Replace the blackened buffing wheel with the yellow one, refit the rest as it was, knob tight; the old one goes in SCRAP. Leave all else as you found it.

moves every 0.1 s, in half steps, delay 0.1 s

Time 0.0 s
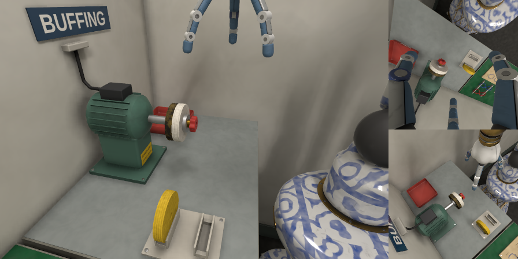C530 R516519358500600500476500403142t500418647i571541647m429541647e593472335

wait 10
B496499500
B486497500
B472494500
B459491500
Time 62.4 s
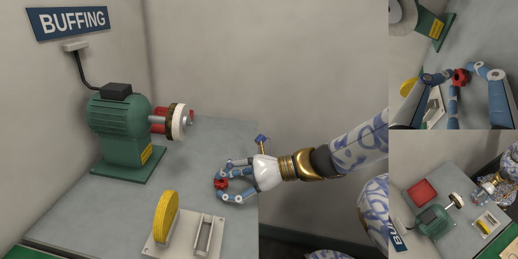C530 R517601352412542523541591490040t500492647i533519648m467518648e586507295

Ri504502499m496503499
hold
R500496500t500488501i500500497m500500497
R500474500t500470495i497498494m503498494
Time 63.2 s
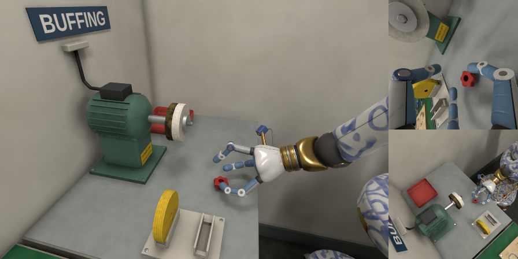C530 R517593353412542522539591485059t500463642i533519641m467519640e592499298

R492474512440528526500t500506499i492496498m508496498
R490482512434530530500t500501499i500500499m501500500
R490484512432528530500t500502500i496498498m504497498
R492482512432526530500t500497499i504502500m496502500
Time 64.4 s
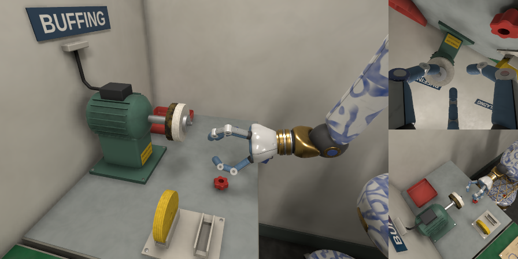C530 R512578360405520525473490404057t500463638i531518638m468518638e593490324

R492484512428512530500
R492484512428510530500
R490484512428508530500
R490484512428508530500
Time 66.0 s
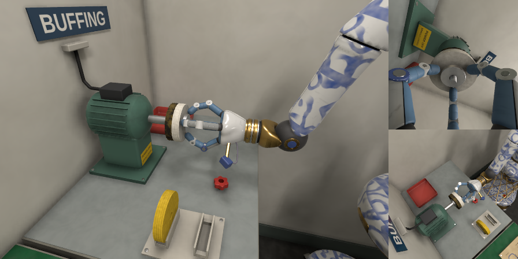C530 R495569369403500525500400500057t500464637i532518637m468518637e588495343

Rt500502499i497498497m503499497
Rt500506495i495497495m505497495
hold
Ri496498498m504497498
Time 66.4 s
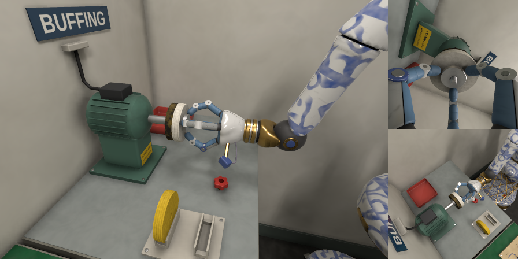C530 R494569370403501525499400500050t500467634i528516634m472516634e588495343

Ri496498499m504498499
Rt500497504i499500500m502499500
Rt500502502i494496497m507497497
Rt500509499i487492493m513493493
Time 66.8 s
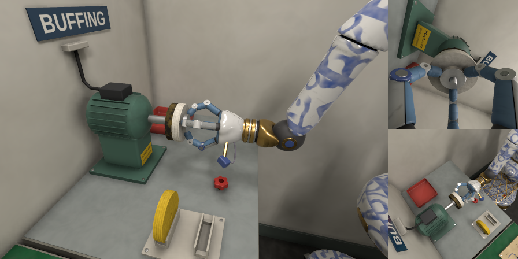C530 R493569370403500525500400500046t500468634i526515633m474515633e587495343

Rt500513496i482489489m518490489
hold
Ri483491490
hold
hold
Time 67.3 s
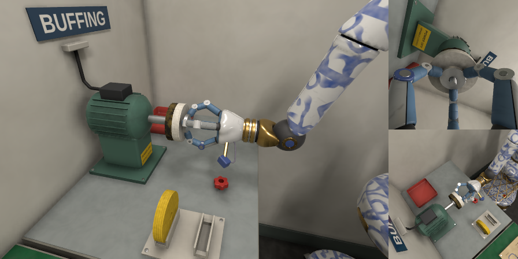C530 R494569370403500525500400500042t500470634i525514632m476514632e588495343

R522500494
R546502488500500500500
R558504492498502494500
R556508502496504486500
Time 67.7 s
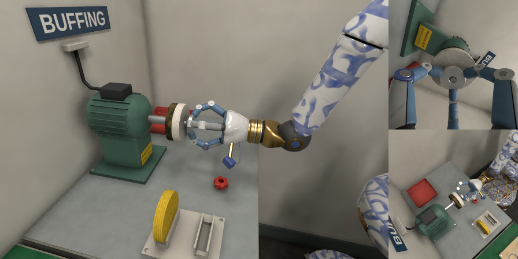C530 R498569369403501525499400500042t500470635i525514632m476514631e589493342

R546514518494508476500
R534520530490510468500
R526522536488512464500
R526522538488512464500t500513494i484491491m516491491
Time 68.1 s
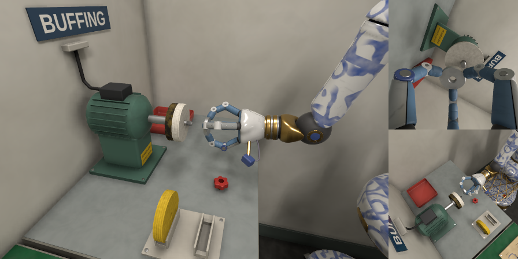C530 R508572372406517529484401505042t500469635i525514632m476514631e597487342

R526520540486512464500
R526520540486512464500
R526522538486510464500
R524522538484510464500
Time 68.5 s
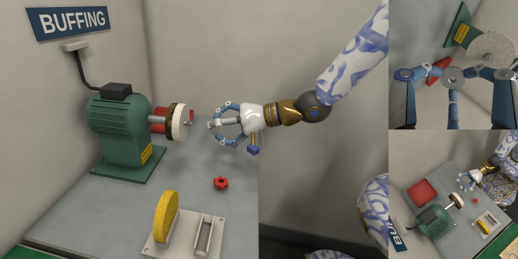C530 R513578380416543534460410516042t500470635i525514632m476514632e606482342

R526522542482510464500
R526524540482510464500
R526524540482510464500
R524524540482508464500
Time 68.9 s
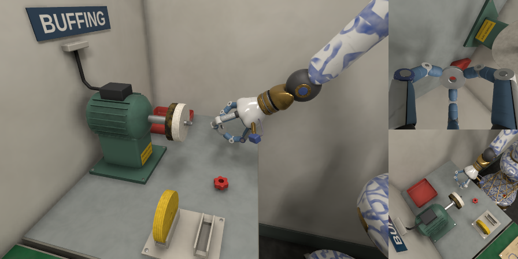C530 R519583388433566533441425530042t500470635i525515632m476513632e609481344

R524524542482508464500
R526524542482508464500
R526524540480508466500
R524526540478508466500
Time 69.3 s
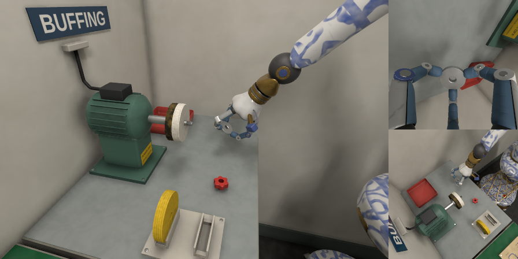C530 R524589397454585526426447542042t500470635i524515632m476513632e608483351

R524526542478508466500
R524526542480506466500t500513493i485490491m516492492
R526526542480506466500
R524530540480506468500
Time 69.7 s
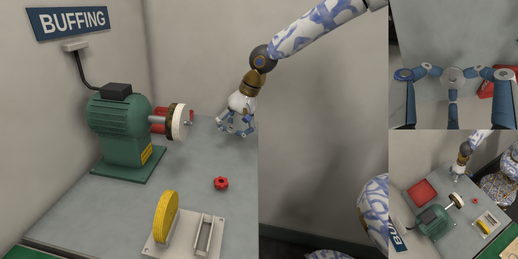C530 R530595405477596514419473552042t500470635i525515632m476513632e602489360

R522536536482506472500
R518542528484504478500
R510540516492502486500
R502534506
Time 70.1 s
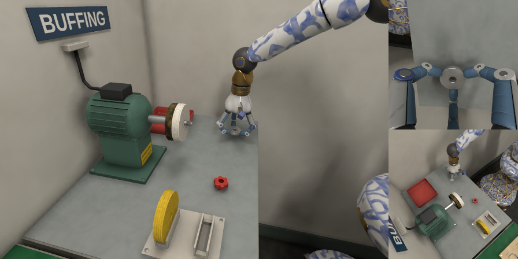C530 R535602412498600501418498557042t500470634i525514632m476514632e594500370

R500530500500500500500
R500528500
R500518500
hold
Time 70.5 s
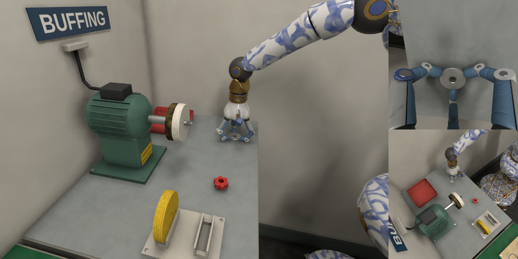C530 R536609413500600500418501557042t500470633i525514632m476514632e592504372

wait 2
R498504500t500507498i492495497m508495497
Rt500501500i499500500m501500500
R500502500t500499500i501500500m499500500
Rt500498500i501501500m499501500
R500502500t500498501i501501501m499501500
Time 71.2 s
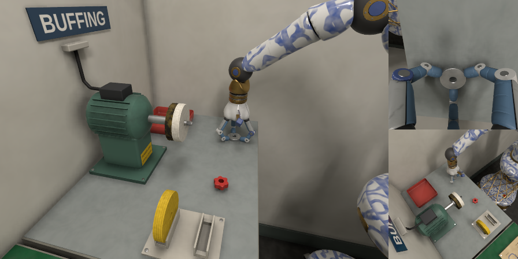C530 R536609413500600500418500557045t500469633i526515632m475515632e592504372

R500496500t500497503i502501502m498501501
R500474500t500492508i508505510m491505510
R498448498t500484513i513507515m486507515
R496430494504500504500t500483511i513507511m487507511
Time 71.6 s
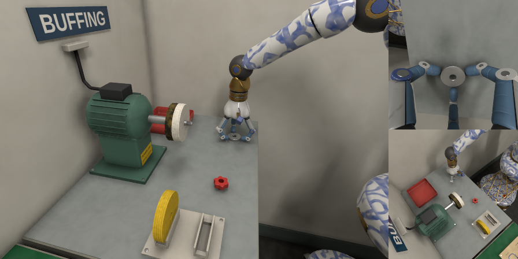C530 R536606413500600500418500557057t500463638i531518638m469518637e592503371

R494430488506498510500t500483506i515509506m485508506
R488446476512494518500t500484502i515509502m485508502
R482462464518494526500t500483500i517510501m483510501
R478474458520492530500i512507500m488507500
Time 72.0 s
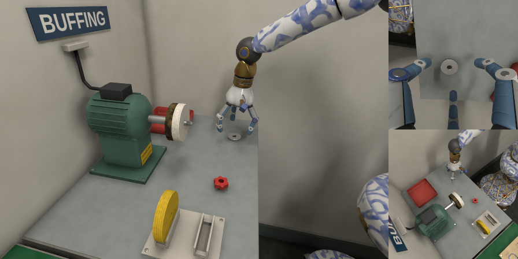C530 R533593410490599506417488555099t500442647i549529647m451528647e598495366

R478478458520492532500
R478480460520492532500
R478478460518492532500
R478478460518492532500
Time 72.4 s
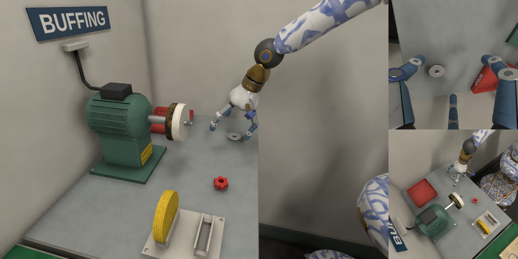C530 R528588401467592520420462546119t500432647i558534647m442534647e606485356

R478480460518492534500
R478480460518492534500
R478480462518492534500
R478482460516490534500
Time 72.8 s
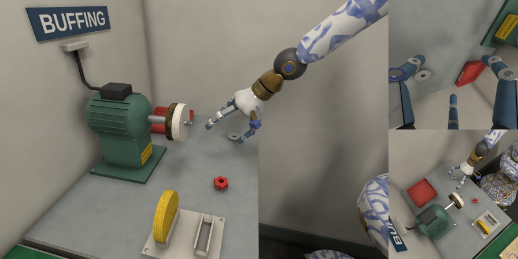C530 R523583393445579528430438536119t500432647i558534647m442534647e612480349

R478482460516490534500
R478482462516492534500
R476482460516492536500
R476482460514490536500
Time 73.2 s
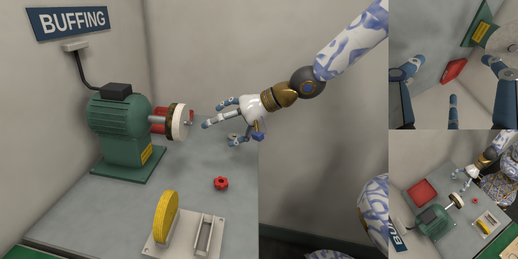C530 R518579385426559532446419523119t500432647i559534647m442534647e612479344

R478482462514490536500
R476482462514490536500
R476482462514490536500
R476482462512490536500
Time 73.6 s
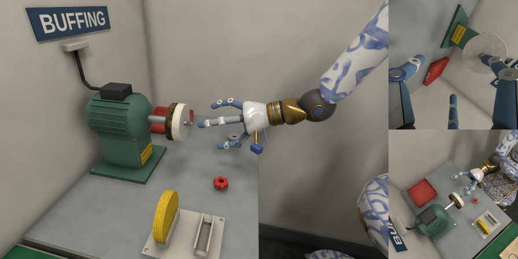C530 R513575377412535531467406512119t500432647i559534647m442534647e607481343

R472482462512490536500
R464484466510490536500
R456486474510492534500
R450490486506494524500
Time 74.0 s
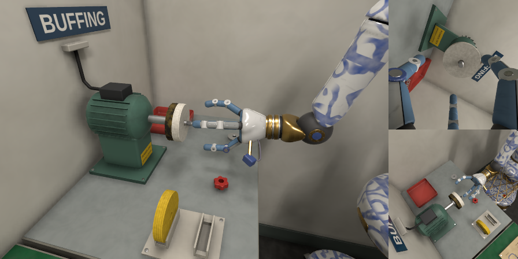C530 R506570369404509527491400503119t500432647i559534647m442534647e597488344

R448494498504496512500
R450496508502498506500
R456500512
R472500508
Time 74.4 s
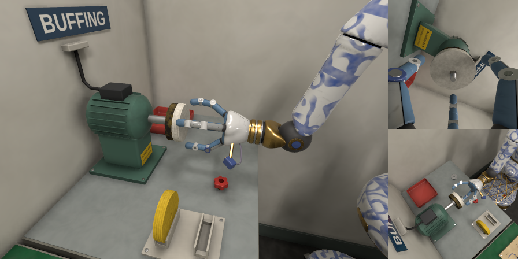C530 R495569369403500525500400500119t500432647i559534647m442534647e589494345

hold
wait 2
Rt500505500i499499500m502499500
Rt500507500i497498500m504498500
hold
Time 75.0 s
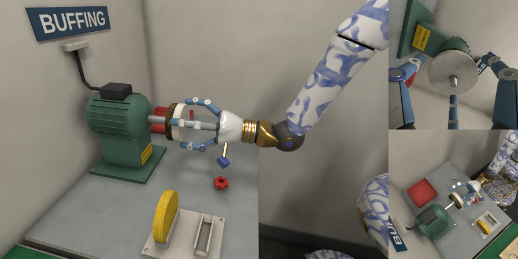C530 R493569370403500525500400500119t500433647i558534647m442534647e588495346

Rt500503500i497498500m504498500
Ri497498500m504497500
Ri496498500m504497500
Rt500501500m504497500
Rt500502500i496498500m504498500
Rt500503500i496498500m504498500
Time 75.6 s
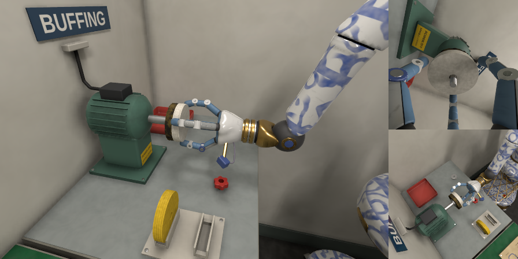C530 R493569370403500525500400500104t500439647i553530647m449529647e588495346

Rt500503500i496498500m504498500
Rt500503500i496498500m501500500
Rt500503500i496498500m499500500
R500500500t500503500i501500500
Rt500503500i501500500
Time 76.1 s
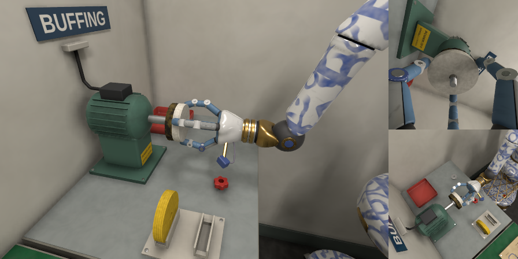C530 R493569370403500525500400500097t500443647i548528647m450528647e588495346

Rt500503500i494496500m508496500
Rt500513499i481489498m519489498
Rt500522498i471483495m529483495
Rt500524497i469483494m530483494
R504500500t500523497
R522500494
R544500488
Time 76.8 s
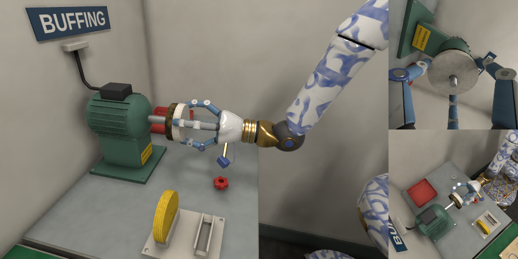C530 R493569370403500525500400500093t500446647i547527647m452527646e588495346

R556500486m530483494
R556500486500500498500
R550504492498502490500
R542510500494502480500
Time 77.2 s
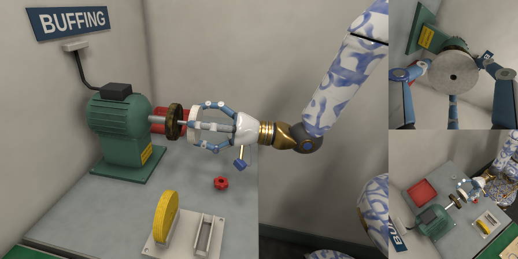C530 R504569367403501525499400500093t500446647i547527647m452527646e591492345

R530514510492504470500
R520516516490504466500
R514518516488506464500
R514518516488506464500
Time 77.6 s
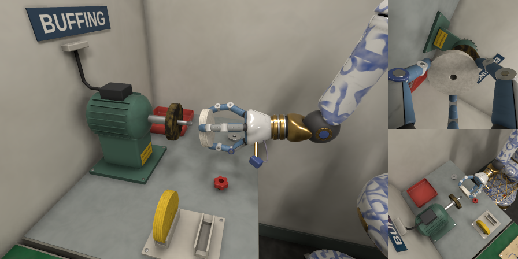C530 R511572369406520527481402505093t500446647i547527647m452527646e601485343

R514518516490504462500
R514518518488504462500
R514518518488504464500
R512518516488504464500
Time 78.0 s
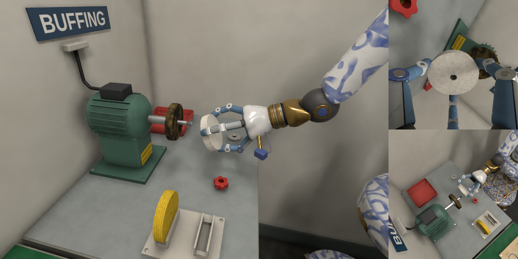C530 R514577372416546527456411514093t500446647i547527647m452527646e609480342

R512518516488504464500i471482494
R514518518486506464500
R514520518486506464500
R512520518486504462500
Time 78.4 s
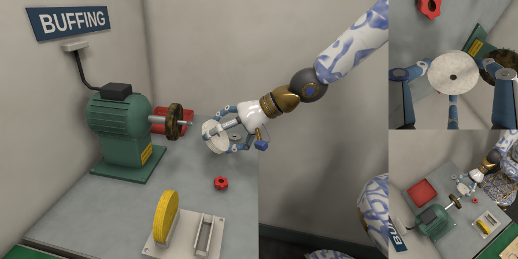C530 R517582375431568524436427523093t500446647i547526647m453527646e612479342

R512520518486504462500
R514520520486504464500
R514522518486504464500
R512522518486504464500
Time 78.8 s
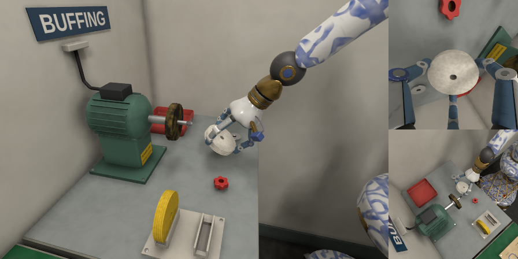C530 R520587379452586518420449531093t500446647i547526647m453527646e609481345

R510520518486502466500
R512522518486502466500
R512524518486504464500
R512528518486504466500
